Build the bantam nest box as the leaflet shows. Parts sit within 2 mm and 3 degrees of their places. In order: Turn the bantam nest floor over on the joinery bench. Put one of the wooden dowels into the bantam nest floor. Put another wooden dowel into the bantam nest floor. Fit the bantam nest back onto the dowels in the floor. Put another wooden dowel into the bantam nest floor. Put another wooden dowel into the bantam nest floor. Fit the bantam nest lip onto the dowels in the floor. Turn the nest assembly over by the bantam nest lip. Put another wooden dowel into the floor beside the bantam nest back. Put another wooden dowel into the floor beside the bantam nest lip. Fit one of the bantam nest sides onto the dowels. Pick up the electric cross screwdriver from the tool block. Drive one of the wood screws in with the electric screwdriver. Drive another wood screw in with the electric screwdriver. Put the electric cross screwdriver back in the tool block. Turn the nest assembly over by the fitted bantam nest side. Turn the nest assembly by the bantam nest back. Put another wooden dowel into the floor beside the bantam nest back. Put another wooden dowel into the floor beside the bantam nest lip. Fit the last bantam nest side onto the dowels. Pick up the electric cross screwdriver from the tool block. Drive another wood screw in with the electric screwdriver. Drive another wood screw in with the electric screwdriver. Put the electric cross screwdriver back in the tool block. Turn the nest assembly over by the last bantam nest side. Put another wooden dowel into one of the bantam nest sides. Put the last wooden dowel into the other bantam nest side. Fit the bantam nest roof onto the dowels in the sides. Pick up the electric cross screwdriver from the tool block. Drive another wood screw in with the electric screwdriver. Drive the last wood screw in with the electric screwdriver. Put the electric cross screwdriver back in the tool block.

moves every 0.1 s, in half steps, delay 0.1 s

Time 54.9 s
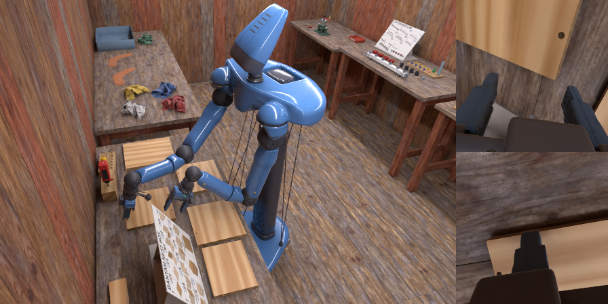C536 R382814539474596491469500595000e449764603 L440805544455588485583548528075e532797561

R499540502
R499542502
hold
hold
R501520503 L499486497501500504500
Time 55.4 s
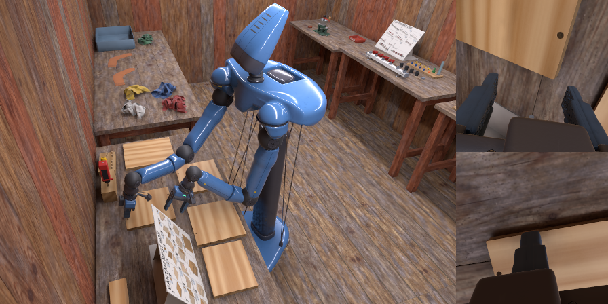C536 R382814539474596491469500595000e449764603 L440805544455588485583548528075e532797561

R501494503 L505468497499500510500
R501466503498500499500 L509458499497500514500
R505436504494500504500 L516450503497500516500
R511430510488500511500 L521440505498500518500
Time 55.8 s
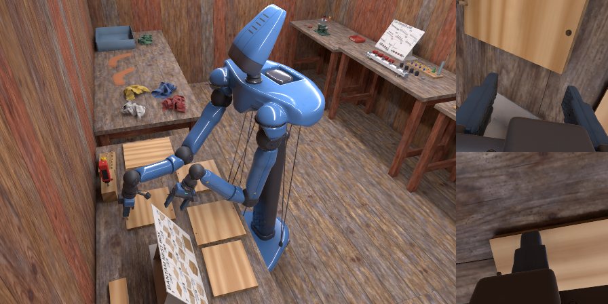C536 R382807539474596490469501595000e450766604 L441797543446583484578556527075e535798561

R514438515484500516500 L520438504498500518500
R515444518481500519500 L518442504498500518500
R515446518477500520500 L516446501496500518500
R518444521474500521500 L515452501497500516500
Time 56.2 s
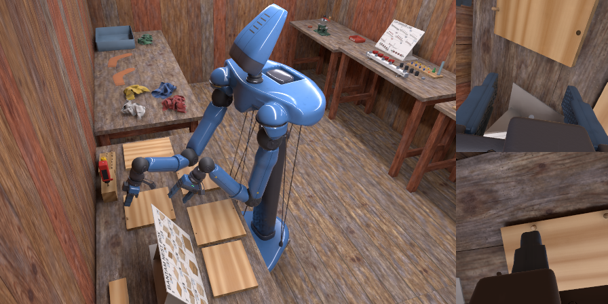C536 R385794543461589476468511594000e456776611 L446783544435574482569567526075e538798562

R520444522473500525500 L512458502498500512500
R518450521475500523500 L509464503499500510500
R515460518481500519500 L508472503499500510500
R508478509488500511500 L503484499
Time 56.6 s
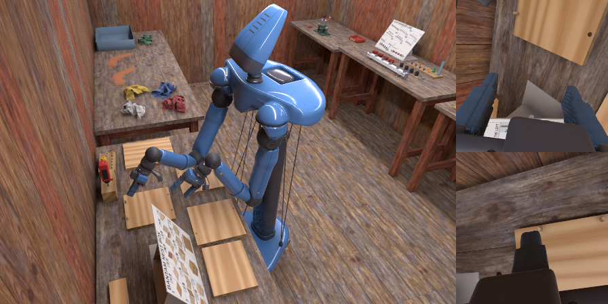C536 R389782548447575461465523591000e464785620 L448775545429568481563573525075e539798562

hold
R500502500
R500500500 L500502500
hold
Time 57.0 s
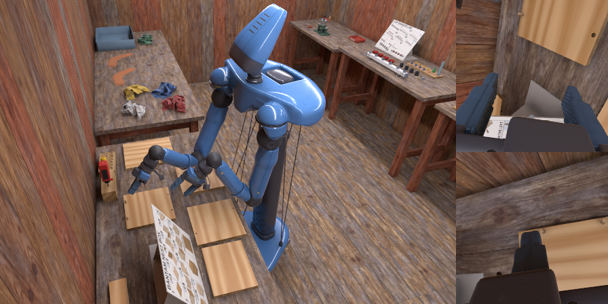C536 R390782548446574459465524590000e465785620 L448775544429567481563574525075e538798562

hold
R500496500 L500496500
R500484500e500484500 L500484500e500484500
R500468500e500466500 L500468500e502466501
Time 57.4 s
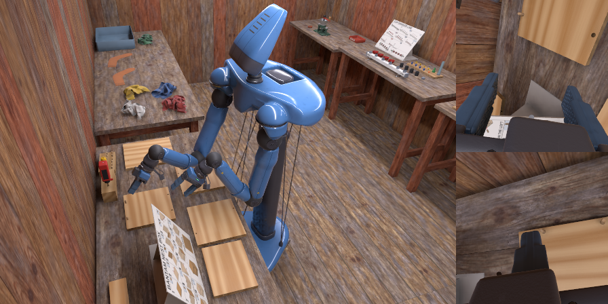C536 R390780548446574459465524590000e464784620 L448773544429567481563574525075e538797562

R502456501e499456497 L501454503e498458499
R502448501e497456495 L501448503e488458498
R500454500e497458497 L500454500e494460500
R500460500e498460499 L500460500e498460499
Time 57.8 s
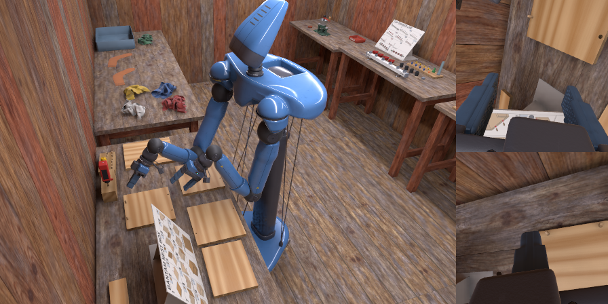C536 R390769548446574459465524590000e464774620 L448763545428567481563574525075e536788562

R500462500e500460500 L500462500e502460501
R500462500e500460500 L500462500e504460501
R502468501e503462503 L502468501e512462502
R502482501e505474504 L502482501e514472503
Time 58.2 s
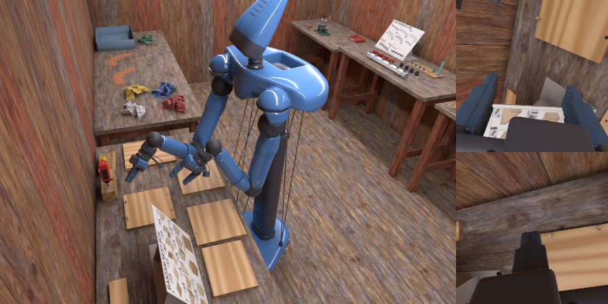C536 R390762548446574459465524590000e464768620 L448755545429567481563574525075e537781562

hold
hold
hold
hold
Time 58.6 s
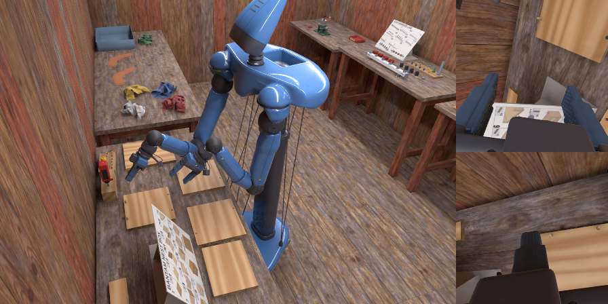C536 R390761548446574459465524590000e465764620 L448754545429567481563574525075e539778562

L500498500
B500501500
B498505499
B496509498
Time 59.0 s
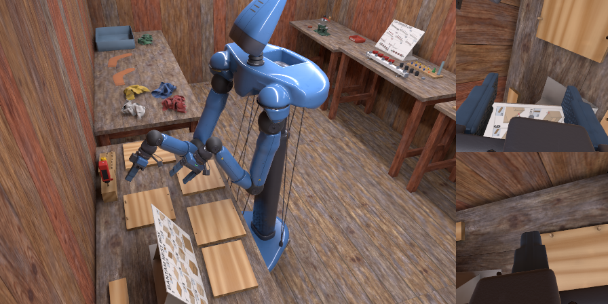C536 R390761548446574459465524590000e465764620 L448754544429567481563574525075e539778561

B494513497
B493517496
B491522495
B489526495
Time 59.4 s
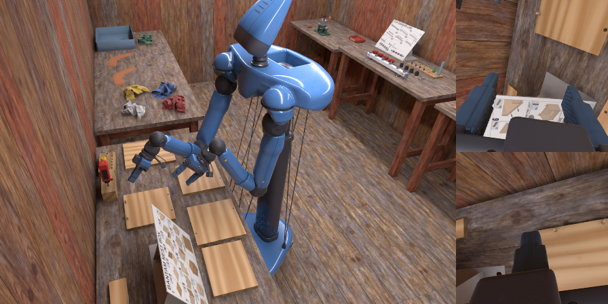C536 R395761545446574460466524591000e469764617 L453754541428567482563574524075e543778558

B487529494
B486532493
B485535492
B484538492
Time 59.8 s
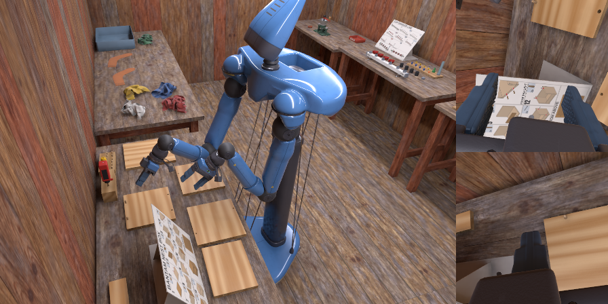C536 R405761540445574461467524591000e480764611 L463754534428567483564574523075e553778550

B483541491
B482544490
B481546490
B480548490
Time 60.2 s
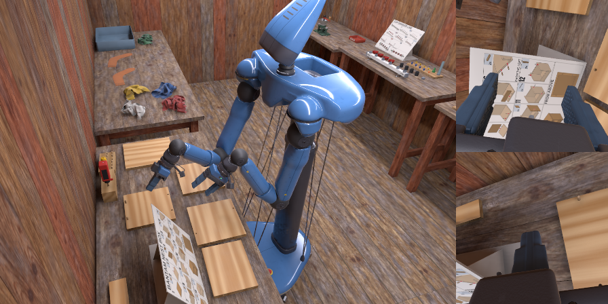C536 R421761530444574463470524592000e500764597 L479754523428567486564574521075e570778534

B479549489
B479550489
B479551489
B478551489
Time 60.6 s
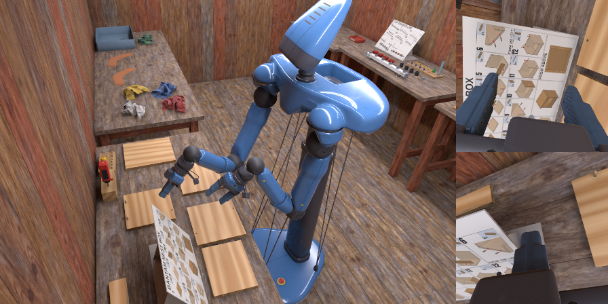C536 R437761519442574465474524593000e519764584 L495754510427567488565574519075e587778519

B478552488
B479551489
B479550489
B479549489
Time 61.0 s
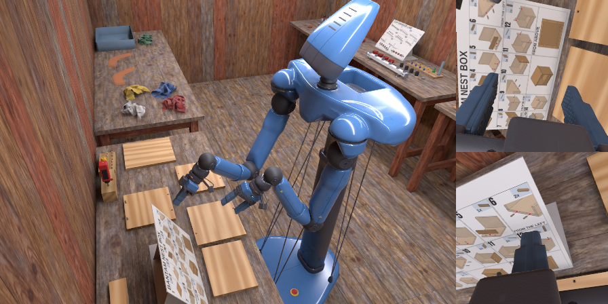C536 R454761508441574467477524594000e537764570 L511754497427567491566574517075e603778502

B480547489
B481545490
B482544491
R498500502 B483542491
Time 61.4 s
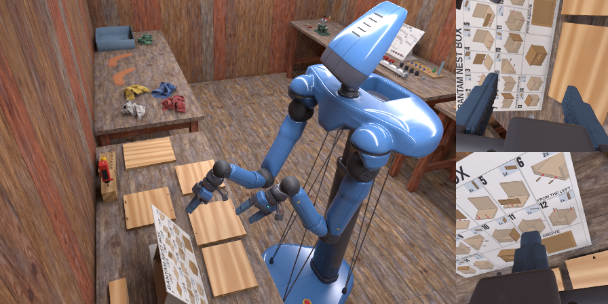C536 R466761499440574468480524595000e550764560 L523754486426567493566574515075e613778490

B484539491
B485535492
B486532493
B487529494
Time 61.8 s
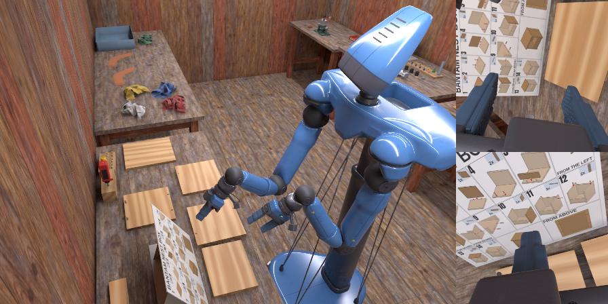C536 R479761488439574470482524595000e566764545 L536754474426567495566574513075e627778474

B489525495
B491521495
B493517496
B494513497
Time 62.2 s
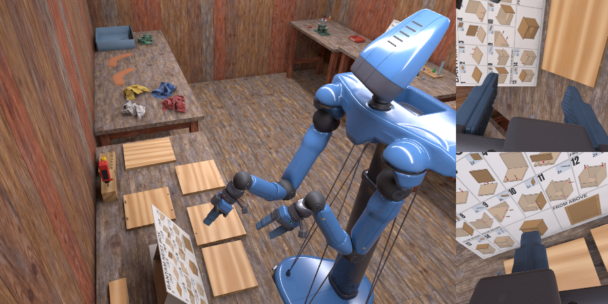C536 R485761483439574471484524596000e572764540 L542754468426567496567574512075e633778468

B496509498
hold
hold
hold
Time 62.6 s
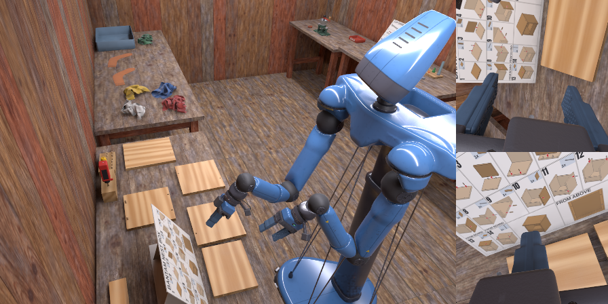C536 R487761482439574471484524596000e575764537 L544754466426567497567574512075e635778465

hold
hold
hold
R507518507515482494540 L497514490501498494460
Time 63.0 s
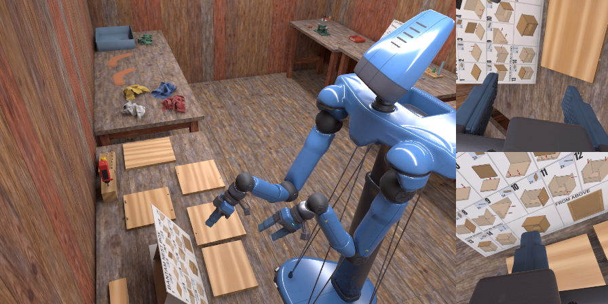C536 R487761482439574471484524596000e575764537 L543754466426567496567574512075e635778465

R512538517530466487540 L492530481501498488460
R511546523536460484540 L489540475502498484460
R513546524536460484540 L485546470502496480500
R516546522536460484540 L486554466503496478460
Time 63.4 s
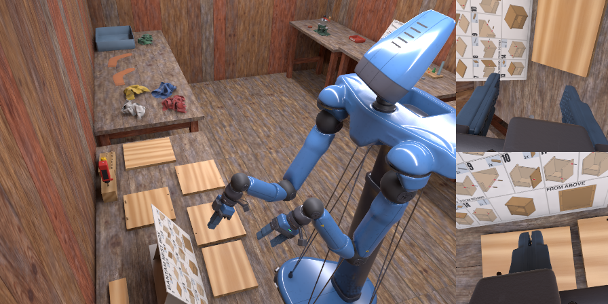C536 R490770486455586476458503591016e572763538 L541762461435576496575565514057e633777464

R514544522538460484538 L488558462503496476463
R513542524538458484500 L486560460503496474500
R513542526536458484500 L483564458503496472500
R513542526536460484500 L483566458503496472500
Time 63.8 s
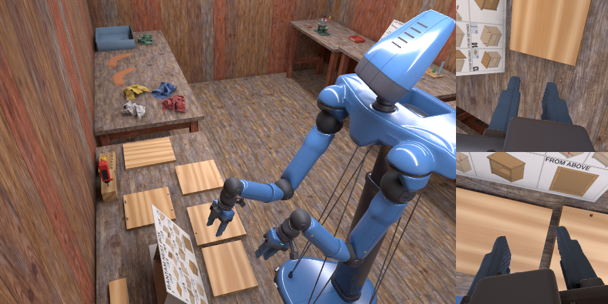C536 R493780492472595491431486571054e569761536 L538776452451587497586549518020e627776461

R513542528536460484500 L485566458503494472500
R511540525536460484500 L485564458503494474500
R511540525536460484500 L485562458503496474500
R511540525536460484500 L486560460503496474500
